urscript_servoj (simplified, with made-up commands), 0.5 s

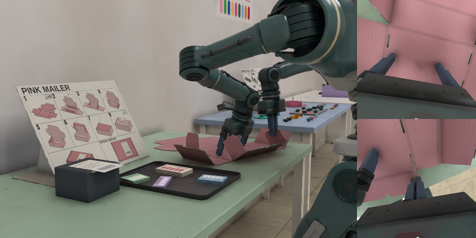R joints 78 37 -101 110 81 -78 75, 363 -123 70, -12 0 -99, 0 -100 0, 3. L joints 74 18 -110 99 47 -70 96, 440 28 17, 36 0 -93, 0 -100 0, 106. Torso joints 416. Base. Camera -505 1108 326, 74 -66 -14, -66 -75 -1
right: servoj([1.3597, 0.6422, -1.7690, 1.9237, 1.4157, -1.3652, 1.3054])
right: rq_move(248)
left: servoj([1.2946, 0.3102, -1.9117, 1.7357, 0.8283, -1.2241, 1.6757])
left: rq_move(9)
set_torso([0.416])
set_base([0.000, 0.000, 0.0000])

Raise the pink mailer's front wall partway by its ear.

right: servoj([1.3427, 0.5287, -1.7663, 1.5976, 1.5489, -1.3667, 1.0864])
right: rq_move(213)
left: servoj([1.2779, 0.3121, -1.9236, 1.7134, 0.8318, -1.1911, 1.6499])
set_torso([0.414])
set_base([0.000, 0.000, 0.0002])
